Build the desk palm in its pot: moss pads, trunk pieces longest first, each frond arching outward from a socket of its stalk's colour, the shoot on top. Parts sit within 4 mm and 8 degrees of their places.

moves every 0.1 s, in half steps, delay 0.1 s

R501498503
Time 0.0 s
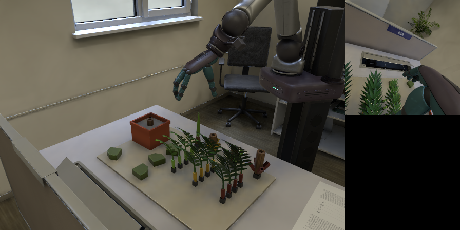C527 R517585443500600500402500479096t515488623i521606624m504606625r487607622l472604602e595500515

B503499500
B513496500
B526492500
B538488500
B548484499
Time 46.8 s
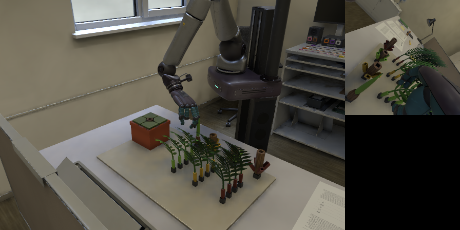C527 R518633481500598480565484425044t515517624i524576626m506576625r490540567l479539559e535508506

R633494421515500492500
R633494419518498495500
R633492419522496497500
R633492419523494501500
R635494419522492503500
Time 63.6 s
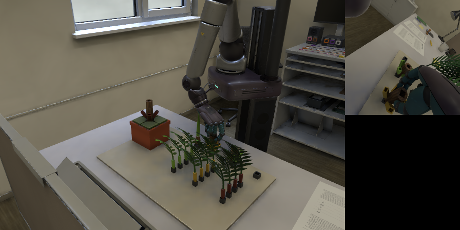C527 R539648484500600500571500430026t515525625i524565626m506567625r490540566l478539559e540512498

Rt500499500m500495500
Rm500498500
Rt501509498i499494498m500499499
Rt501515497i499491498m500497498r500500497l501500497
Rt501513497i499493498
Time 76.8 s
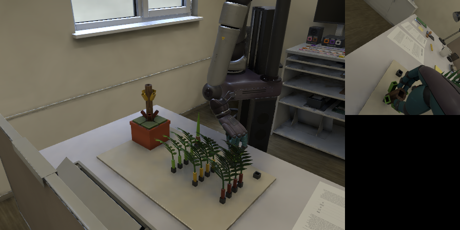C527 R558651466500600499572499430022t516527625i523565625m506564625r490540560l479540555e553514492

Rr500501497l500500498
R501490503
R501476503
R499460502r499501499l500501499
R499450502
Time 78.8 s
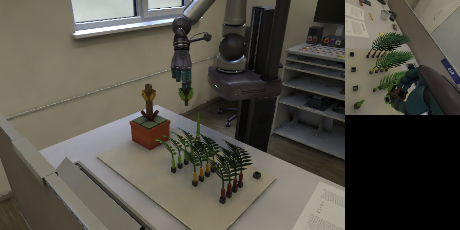C527 R506594496501600501489501401022t515528624i524565625m506565625r490543556l478542551e566486554

R372420570511562506500
R376428567511562506500
R381438563511560506500
R397458553505554504500
R417478543499544504500
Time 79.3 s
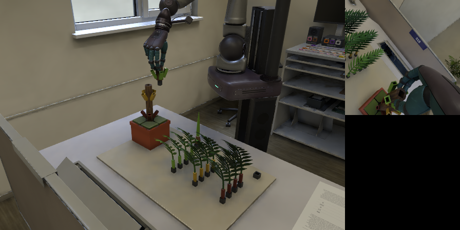C527 R480579510500600507447506415022t515528624i524565625m506565625r490543556l478542551e567486556

R442496532493534502500
R466510521489522501500
R484514512489512501500
hold
hold
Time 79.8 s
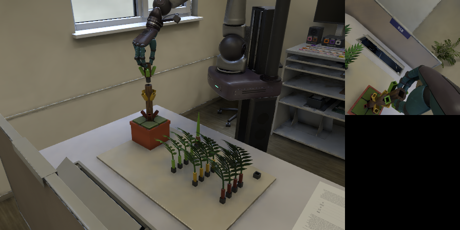C527 R472580514500600502434502425022t515528624i524565625m506565625r490543556l478542551e564486551

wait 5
R502500501
hold
hold
R504502501497502501500
R505504504497504501500
R505506504497506503500
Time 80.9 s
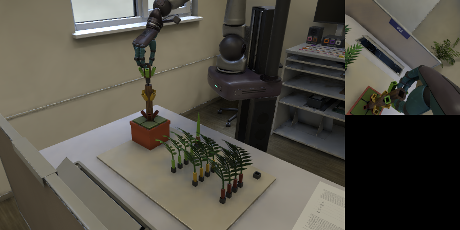C527 R472581514500600501434500425022t515528624i524565625m506565625r490543556l478542551e564486551

R503508503499504502500
R503510503
R501512503
R501512503
R501512503
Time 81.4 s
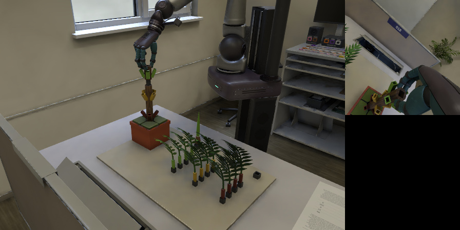C527 R472583514499600500432499427022t515528624i524565625m506565625r490543556l478542551e564486551

R501512503
R502512501
R502512501
R502510501
R501510503
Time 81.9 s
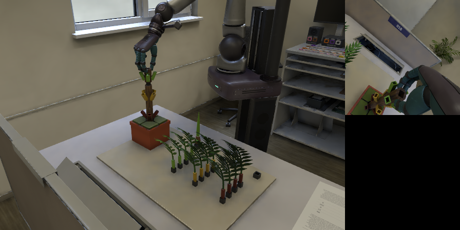C527 R472586514499600500432499427022t515528624i524565625m506565625r490543556l478542551e562487549

R501510503
R501512503
R502512501
R501510503
hold
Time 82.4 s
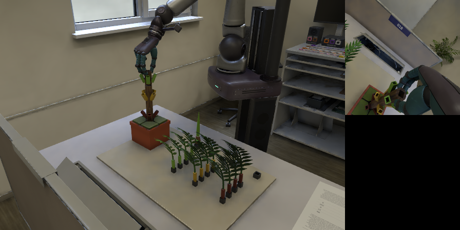C527 R472588514499600500432499427022t515528624i524565625m506565625r490543556l478542551e561487547

hold
hold
Rt501513497i499494499m500493498
Rt500504499i500498499m500498499
Rt500499500i500501500m500501500
Rt500497500i500503500m500503500
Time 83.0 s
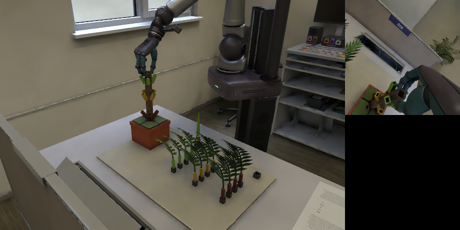C527 R472589514499600500432499427023t515527625i524565625m506565625r490543556l478542551e561487547

Rt500495500i500505500m500505500
Rt500492500i500510500m500509500r500498503l501498502
Rt500494500i500507500r500497504l500499503
Rt500497500i500504500m500504500r500499505l501498506
Rr500499503l500499503
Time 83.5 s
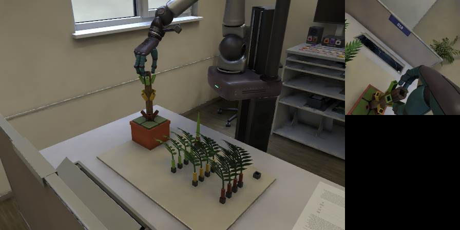C527 R472589514499600500432499427041t515519625i524575625m506575625r490540560l478540554e561487547

Rr500500502l501498503
R502496501r500500502l500499503
R502484501r500500502
R501470503r500500502
R497462503501498503500r500500502
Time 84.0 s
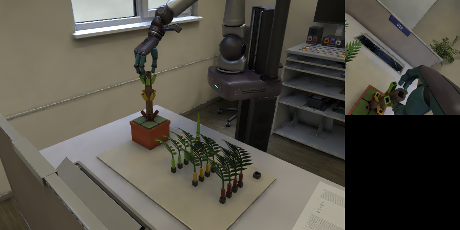C527 R472587514499600500432499427041t515519625i524575625m506575625r490540564l478539559e562487548

R492464504503494505500r500500502
R477468501506488508500r500500502
R459472497511480512500
R436480490517474518500
R419488483520468521500e450512427
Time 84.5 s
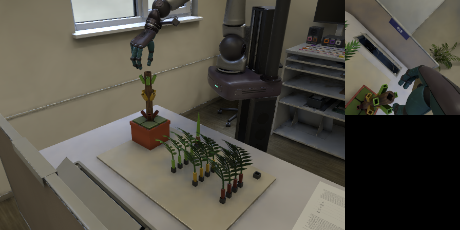C527 R466580514492600505440499420041t515519625i524575625m506574625r490540566l478539559e560487547

R414498479520470523500
R423502479519472521500
R440502485515478518500
R459502491511484512500
R478500495
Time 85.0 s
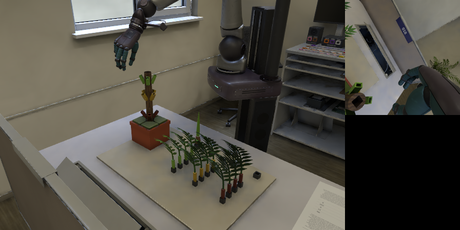C527 R450580510477596515456504410041t515519625i524575625m506574625r490540566l478539559e550490534

hold
R497498501
R501498503499500502500
hold
hold
hold
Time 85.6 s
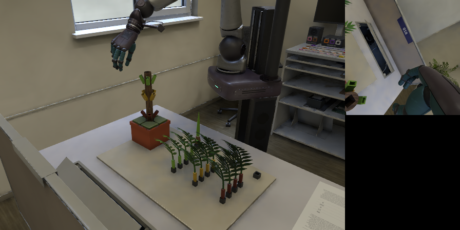C527 R449580509475595516457504410041t515519625i524575625m506574625r490540566l478539559e549490533

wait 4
Rt500499500i500501501
Rt500493501i498509502m499490495
Rt500482501i496520501m499477479
Rt500474499i495526498m499471461
Rt500476498i494522497m500480456
Ri498512497m501492474
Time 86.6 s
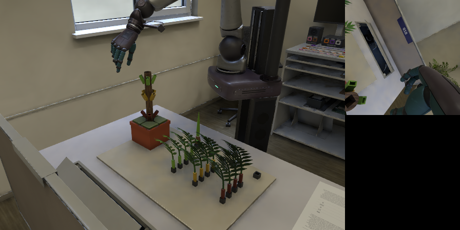C527 R449580509475595516457504410059t515499625i520598626m505547596r490540566l478539559e549490533

Rt500493498i496505498m501498489
Rm501500496
hold
hold
Rm500500499
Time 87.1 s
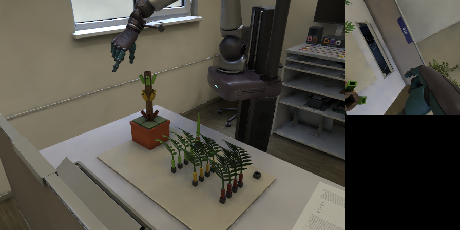C527 R449580509475595516457504410072t515488623i515606623m507543575r490540566l478539559e549490533

R504498501498500499500t500514502i500485502
R511504493492502498500t500518502i500481502
R520510483485504495500t500516501i500483501
R532522466471506493500t500512500i500487500
R544532453461510490500t500512500i500487500
R554540444452512487500t500514500i500487500
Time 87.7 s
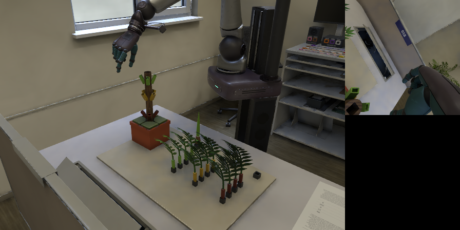C527 R451582506477597509455498411043t515506624i515586625m506543574r490540566l478539559e549490534

R561544442448516485500t500512500i500488500
R562544444450518486500t500509500i500488500
R563544449453520489500t500509500i500496500
R561542454457522490500t500508500i500495500
R559542460461524492500t501501499i501496499
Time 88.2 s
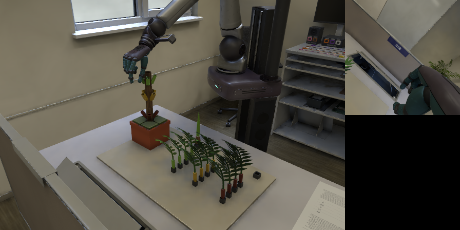C527 R465592491486596474443471423016t515524625i515568625m506543574r490540566l478539559e547490536

R560542464463528490500t501500500i500499500
R561542467467530492500t500504499i500497499
R562542470469532492500t501512498i501492498m500500497r500500498l501501498
R563542474471532493500t500501500i500501500m500500499r500500499l501500499
R564542476473534491500t500501500i500499500l500500501
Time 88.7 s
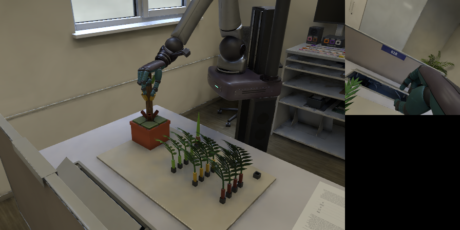C527 R478601482485587453427458446005t516532623i516561624m507543573r490540565l479539558e545493529

R566542479478536491500t499496501i499505501m500500502r500500501l500500502e504522434
R567540481480536489500t500502500i500499500l500500501e514524431
R569540482483536488500t501508498i501493498m500500498r500500498l500501498
R568538484485536487500t501513497i502489497m500500497r500500497l501500497
R568538486488538486500t499496501i499503501m500500501r500500501l500500501
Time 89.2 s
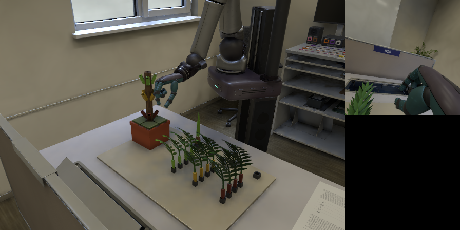C527 R490609477478581445415457470005t516532624i516562624m507543574r490540565l479539559e547496518

R567538488492538485500t499492502l500500502
R569540488495540484500r500500502l500500502
R568540490495540482500r500500501
R568542492495540482500
R567544494498542480500
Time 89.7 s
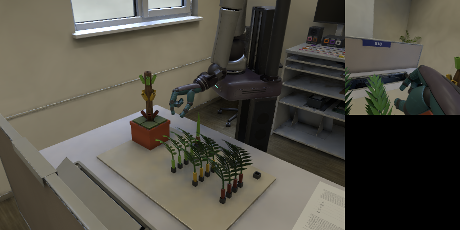C527 R506618474472580448405467500010t515529624i515565625m507543575r490540566l479539559e557501506

R566546496500544479500
R566552498502548475500
R564560504503552472500
R560572509505558470500
R549582511506562468500
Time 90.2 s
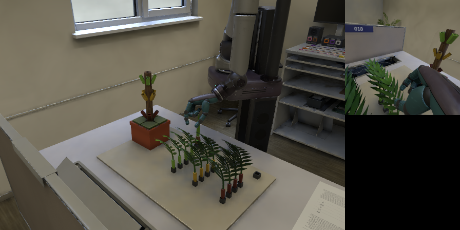C527 R519630473470585458407483533010t515529624i515565625m507543575r490540566l479539560e563506499

R529590515505560470500
R505588516504554474500e462554448
R484576518502540480500e460550456
R474560515500528485500e463542465
R475540511501518492500e472530476
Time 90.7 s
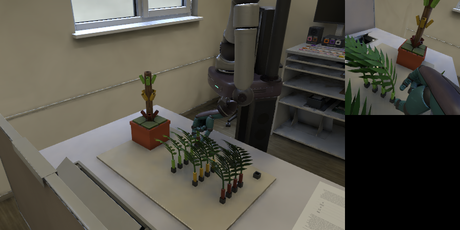C527 R523648476473592472424498565010t515529624i515565625m507543575r490540566l479539560e557516489

R481524507499510496500
hold
hold
hold
hold
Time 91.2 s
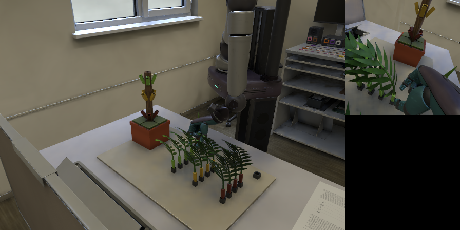C527 R520652477474593473428500570010t515529624i515565625m507543575r490540566l479539560e555519487

hold
R499500502
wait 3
R495514496501500498500
R490530491
R487542488
R489540488
R493526496
